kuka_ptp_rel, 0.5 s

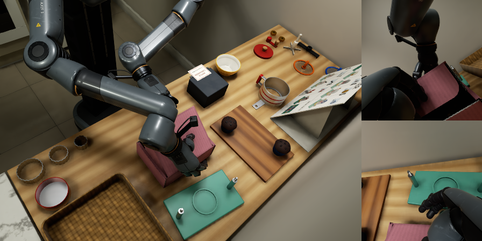R joints 44 50 -37 72 80 -61 61, 699 -252 105, -11 75 -65, 79 -33 -51, 74, tips 18 3 124, 28 93 125, 6 93 124, -17 93 121. L joints 69 3 -95 80 -6 -77 112, 539 -246 121, 53 -17 -83, -82 12 -55, 30, tips 17 -22 124, 26 -70 124, 6 -69 124, -15 -71 121. Torso joints 727. Base. Camera 820 -636 819, -26 51 -82, 78 62 13

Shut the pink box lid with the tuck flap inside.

R: PTP_REL {A1 -7.14, A2 3.60, A3 0.11, A4 10.67, A5 -8.07, A6 10.58, A7 3.62}
R: GRIP(77.9)
R: SET_thumb({thumb_x -1.1, thumb_y -2.3, thumb_z -0.5})
L: PTP_REL {A1 -0.97, A2 -1.15, A3 -2.51, A4 -2.72, A5 -0.13, A6 1.53, A7 1.97}
L: GRIP(33.3)
L: SET_index({index_x 0.3, index_y 0.7, index_z 0.7})
L: SET_middle({middle_x 0.0, middle_y -2.5, middle_z 0.3})
